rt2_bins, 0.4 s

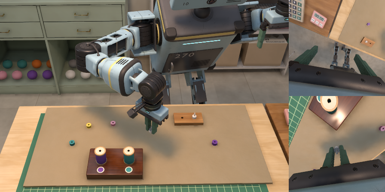R 535 -300 120, -1 0 -100, -76 -65 1, 16. L 422 181 360, 0 0 -100, 0 -100 0, 110. Base. Camera 1319 -475 996, -73 14 -67, 19 98 0

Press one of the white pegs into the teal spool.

0 169 72 141 128 128 128 235 128 128 128 128 128 128 0 128 128 128
